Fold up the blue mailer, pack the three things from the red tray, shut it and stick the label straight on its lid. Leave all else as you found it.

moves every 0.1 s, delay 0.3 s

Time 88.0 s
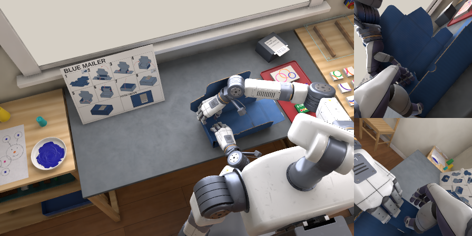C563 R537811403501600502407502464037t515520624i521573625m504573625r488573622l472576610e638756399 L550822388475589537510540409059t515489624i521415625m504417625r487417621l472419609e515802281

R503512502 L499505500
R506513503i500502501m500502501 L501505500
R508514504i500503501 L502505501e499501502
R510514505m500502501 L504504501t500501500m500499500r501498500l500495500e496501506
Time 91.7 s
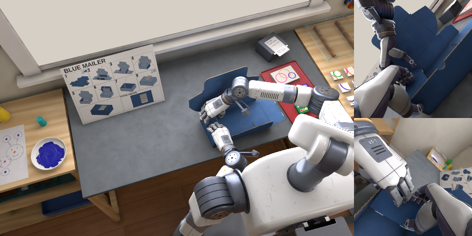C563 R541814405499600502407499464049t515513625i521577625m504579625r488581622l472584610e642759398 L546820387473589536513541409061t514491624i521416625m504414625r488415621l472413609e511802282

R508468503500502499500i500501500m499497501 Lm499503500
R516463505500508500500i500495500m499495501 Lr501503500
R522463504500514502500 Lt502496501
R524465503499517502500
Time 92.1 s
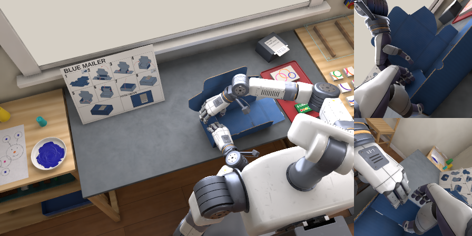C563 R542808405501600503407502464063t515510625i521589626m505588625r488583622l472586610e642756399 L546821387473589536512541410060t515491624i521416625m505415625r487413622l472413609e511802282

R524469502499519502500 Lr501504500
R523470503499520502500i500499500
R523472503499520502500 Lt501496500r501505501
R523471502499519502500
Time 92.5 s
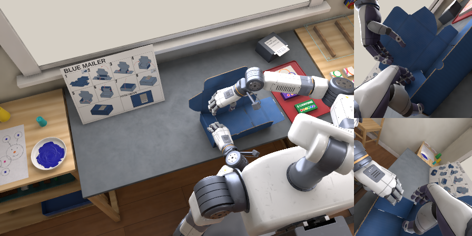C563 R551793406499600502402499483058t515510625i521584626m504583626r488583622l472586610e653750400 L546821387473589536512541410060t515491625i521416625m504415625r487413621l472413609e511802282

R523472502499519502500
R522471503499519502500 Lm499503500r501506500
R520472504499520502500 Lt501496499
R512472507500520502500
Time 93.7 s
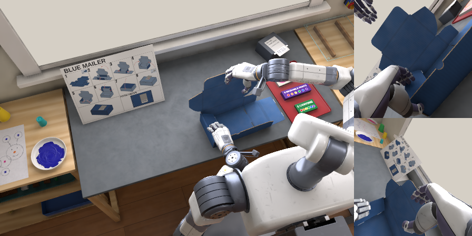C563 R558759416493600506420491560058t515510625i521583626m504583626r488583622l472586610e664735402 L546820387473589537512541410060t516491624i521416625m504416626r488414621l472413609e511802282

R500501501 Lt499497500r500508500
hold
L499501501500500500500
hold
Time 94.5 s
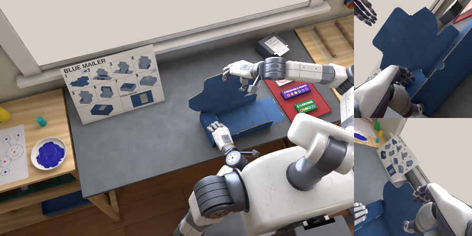C563 R557759417493600506422491561058t515510625i521583626m504583626r488583622l472586610e660734403 L546820387472588537512542410060t515492624i521416625m503417625r488417622l472413609e511802282

R491495506500504500500 L500507499497500498500t499496500r500502500
R483493512500508500500 L499509498496499497500
R473496522500511499500 Lt499496500m501500500r501502501
R467504528498511498500 Lm500501500
R470519527495506495500 Lm500502500
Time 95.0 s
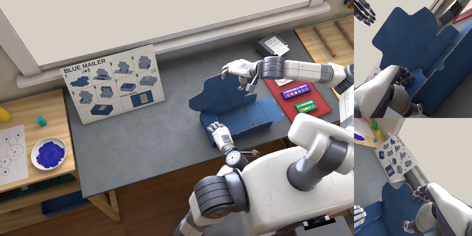C563 R555757419493600506424491564058t515510625i521583626m504583626r488583622l472586610e659734403 L546820387473589537512541410060t515490624i521416625m504415626r487417621l472413609e511802282

R479531520493502494500 Lm500503500
R490532510494500494500 Lt500498500
R499522498495500495500
R506507484497500497500 Lt500499500m500504500
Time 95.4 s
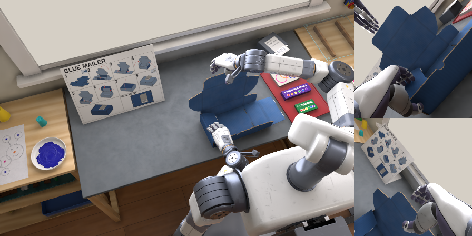C563 R544761428498600502431497573058t515510625i521583626m504583626r488583622l472586610e644733406 L546820387473589536513541410060t515489624i521416625m504414626r488415622l472413609e512802282

R509497475498500498500e507496500
R508494477498500498500e506493501 Lm499504499
R506497484498500497500
R505500488497500497500 L499509502t500499500m499504499
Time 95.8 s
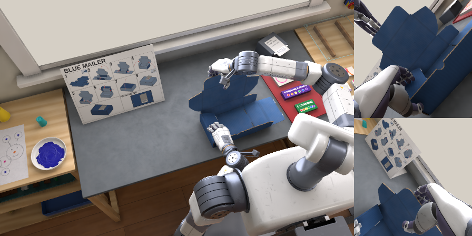C563 R545767425504600496432506573058t515510625i521583626m504583626r488583622l472586610e640736406 L546820387473589536513541410060t515490624i521416625m504414626r488415622l472413609e512802282

R504500488497500498500
R504500488497500498500 L499509503t499500500m500501500
R504501490498500498500 L499510503m500499500
R502501495 L500512503r501503501
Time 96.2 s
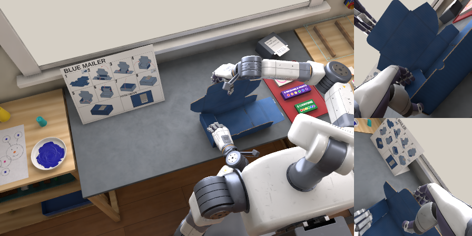C563 R547766417507599493432510573058t515510625i521584626m504583626r488583622l472586610e642734406 L546820387473589536513541410059t515490624i521416625m504417625r487415621l472413609e512802282

Ri500499499 L500514502t500499500m501498501
L500516501
L500518501
L500519501t501498500
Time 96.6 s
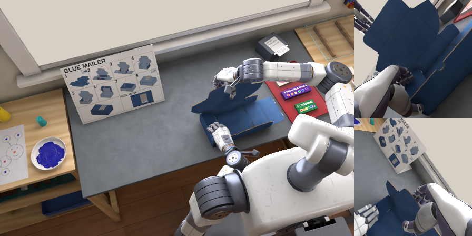C563 R549766413509599491432513572058t515510625i521583626m504583626r488583622l472586610e642734406 L546821387472589536514541410060t514491624i521416625m503417625r487416621l472413609e512802282

L500519502
Ri499499501 L499518502t501499500r503506502
Lt501500500r502508502
Lr501510501
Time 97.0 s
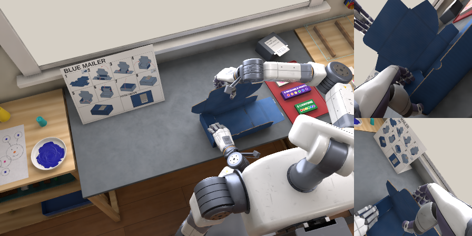C563 R549765413509599491432513572058t515510625i521583625m504583626r488583622l472586610e642734406 L547822387471588538513543411060t514490624i521416625m504416626r486412621l472413609e513802282

Ri500499500 Lr500508500
Lr499505499
Ri501499500 Lr499503499
hold
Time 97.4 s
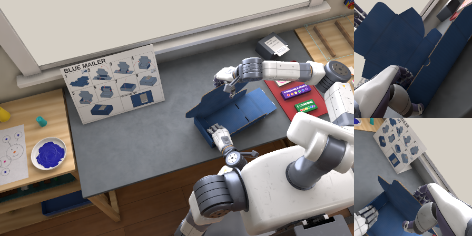C563 R549766414509599490432513572058t515510625i520583626m504583626r488583622l472586610e642734406 L546826387473590534513539409060t515491624i521416625m504415626r489417623l472413609e512802282

R501501500 L500500499t500499500r499501499
Lr499500500
L501500499r499499500
Lr499499500
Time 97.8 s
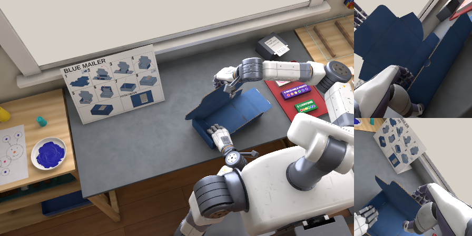C563 R549766414509599491432513572058t515510625i521583626m504583626r488583622l472586610e642734406 L546826387474590534514538409061t515492624i521416625m504415626r488419622l472413609e512802282

R500501500 Lr499499500
Ri500499499 Lr499498500
R498500501t500504500i500500499m500494500r500495500l500496500
R492499511t500510500l500490500
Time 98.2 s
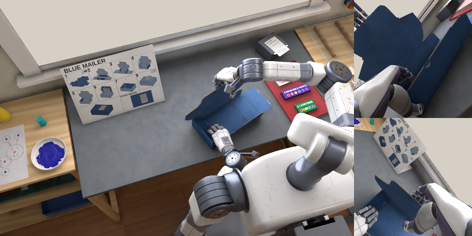C563 R549766413509599491432513572058t515510625i521583626m504583626r488583622l472586610e643734406 L547826387474590534514538409061t515491624i521416625m504415626r488417622l472413609e512802282

R485497522m500494499r500495500 Lr500499500
R482489527t500504500i500500501m500494500r500495500l500498499
R484480522i500498501m500499500r500495500l500499499
R496471505t500510498i500492500m500497499
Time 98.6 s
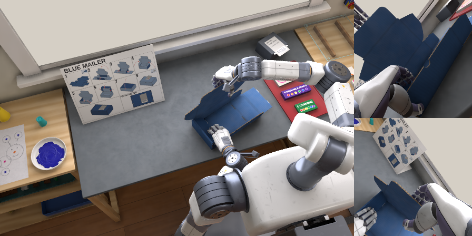C563 R547766416509599491432513572050t515516625i521583625m504579626r488579622l472579610e641734407 L547826387474590534514538409060t515491624i521416625m504415626r487415622l472413609e512802282

R510468485t502525493i499484498m500494498l500498500
R523475470501497501500t500501500i500495500m500499500
R529486465501494501500t500497500i500499500m500499500e529496499
R528498472501488502500t499486503i500502501m500501501e534502497
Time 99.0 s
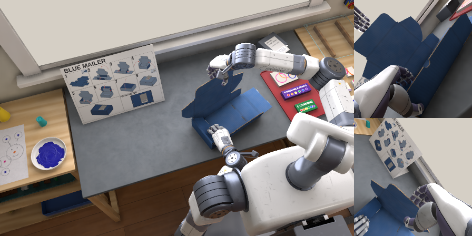C563 R543757421509599490432514572038t515523624i521578625m504575625r488574622l472576609e635729407 L547826387474590534514538409060t515491624i521416625m504415626r487414622l472413609e512802282

R523502483501484503500e533508495 Lr501502500
R518506491501481504500e531513493
R514507495502480504500 Lr501503500
R512509497502480504500
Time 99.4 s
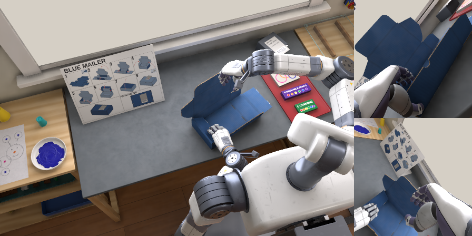C563 R554752410508600494424510564035t515523624i521574625m504573625r488574622l472575609e645727407 L547826387474590534514538409060t515491624i521416625m504415626r487413622l472413609e512802282

R509510497502481503500 Lr500503500
R505513497501481503500
R500517496501480502500
R493523496501480502500
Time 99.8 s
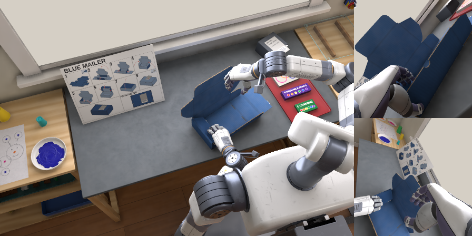C563 R559755408503600498409504541037t515521624i521573625m504573625r488574622l472575609e657732404 L547826387474590534514538409060t515491624i521416625m504415626r488414622l472413609e512801282

R486527495501480501500 Lr499504500
R480532494500480500500
R477535494501480500500
R475536493501480500500
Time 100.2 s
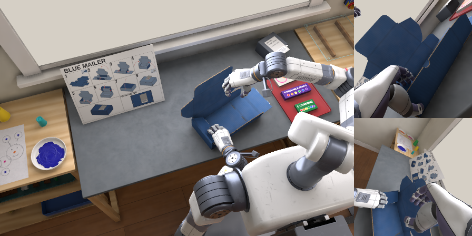C563 R558763406501600500401500515037t515521624i521573625m504573625r488574622l472575609e661738402 L547826387474590534514538409060t515491624i521416625m504415626r488414622l472413609e512801282

R475536493501480500500
R475535493500480500500
R475536494500480500500 Lt499500500
R475536494500480500500
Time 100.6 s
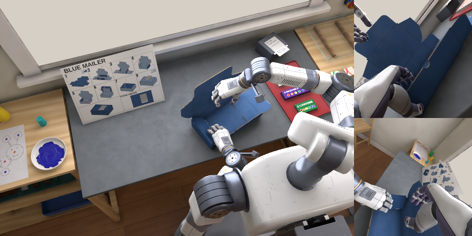C563 R549776404501600501401501486037t515521624i521573625m504573625r488574622l472575609e653745402 L547826387474590534514538409060t515491624i521416625m504415626r487415622l472413609e512801282

R476536494501481500500
R476538494501482500500
R478541494501483500500
R485539497501489500500e478512494 Lr501502500
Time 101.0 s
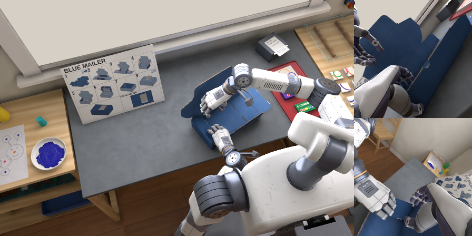C563 R539791401501600501409501460037t515521624i521573625m504573625r488574622l472575609e641752401 L547826387474590534514538409060t515491624i521416625m504415626r487415622l472413609e512801282

R492532499
R498518501
R500507500
R500501500500500500500
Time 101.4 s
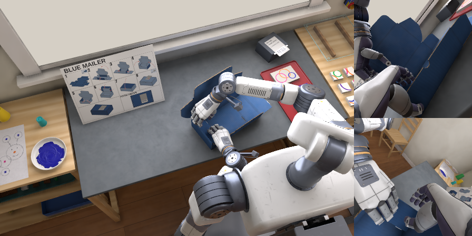C563 R531807399501600502418502443037t515521624i521573625m504573625r488574622l472575609e629758398 L547826387474590534514538409060t515491624i521416625m504415626r488415622l472413609e512802282

R500500500
hold
R500503502 Lr499501500
R498508503
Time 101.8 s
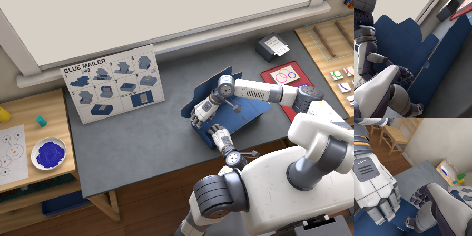C563 R531810399500600502418502443037t515521624i521573625m504573625r488574622l472575609e628759397 L547826387474590534514538409060t515491624i521416625m504415626r488416622l472413609e512802282

R498513503
R499514502
R501511501
R503510502
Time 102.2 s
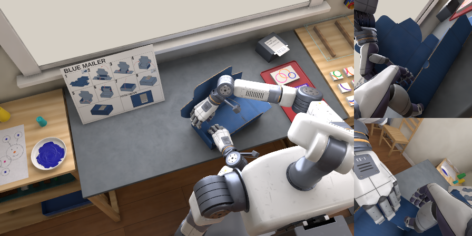C563 R530812400500600502418502443037t515521624i521573625m504573625r488574622l472575609e627760397 L547826387474590534514538409060t515491624i521416625m504415626r487415622l472413609e512802282

R505510503m500502501 L499495498500500498500
R506510504m500503502 L500485494501499497500
R506510504m500504503 L499479492502497493500
Rm500505504 L498481492504495489500r500499500
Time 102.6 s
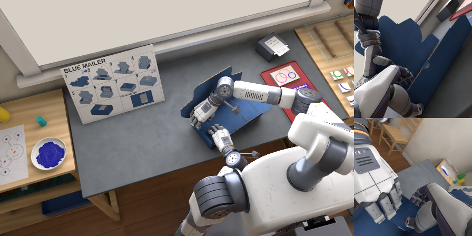C563 R530814400499600502418500443036t515521624i521573625m504571624r488574622l472575609e627761396 L547826387474590534514538409060t515491624i521416625m504415626r487415622l472413609e512802282

Ri501500500 L495486494506494486500e495496486
Rm500506504 L493489495506494485500
Rm500507504 L490492498505495487500
Ri500499500m500508505 L486497502503497492500
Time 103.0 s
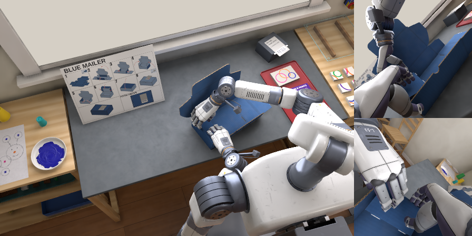C563 R531814401498600502418500443036t515520624i521573625m504570623r488574622l472575609e628762396 L547818383483591537522540411060t515491624i521416625m504415626r487416622l472413609e513801278

L486503504502499496500
Rm499509505 L490509505
L495513503t500499500
Rm499510505 L498513502
